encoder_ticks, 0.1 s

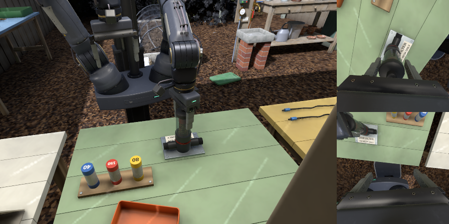R joints -9 11 24 92 -21 90 36, 376 -124 320, 0 0 -100, 0 -100 0, 110. L joints -42 52 -34 73 7 67 111, 537 35 143, 0 1 -100, -99 -11 0, 63. Torso joints 459. Base. Camera 1003 -191 559, -75 28 -60, 37 93 -2
1944,2168,2326,3098,1810,3068,2457,110,1567,2637,1657,2881,2132,2812,3307,63,459,0,0,2048

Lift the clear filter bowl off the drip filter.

1943,2169,2326,3098,1810,3068,2457,110,1608,2621,1730,2876,2073,2815,3048,63,459,0,0,2048
